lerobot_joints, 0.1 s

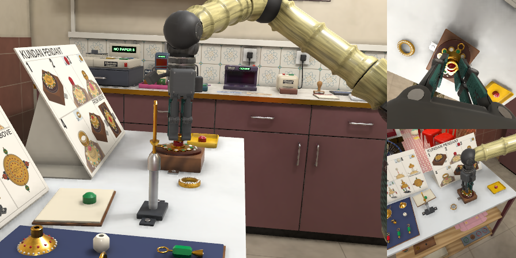R joints 127 25 63 101 -58 -76 -125, 699 -1 934, 0 1 -100, 17 -99 0, 26. Torso joints 435. Camera 642 962 1152, 2 -98 -21, -100 -3 4
{"j1.pos": 127.1, "j2.pos": 25.1, "j3.pos": 63.0, "j4.pos": 101.4, "j5.pos": -58.3, "j6.pos": -75.8, "j7.pos": -125.4, "grip.pos": 23, "t1.pos": 435.0}

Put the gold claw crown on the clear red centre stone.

{"j1.pos": 126.9, "j2.pos": 25.0, "j3.pos": 62.7, "j4.pos": 101.6, "j5.pos": -58.6, "j6.pos": -75.3, "j7.pos": -125.2, "grip.pos": 18, "t1.pos": 435.0}
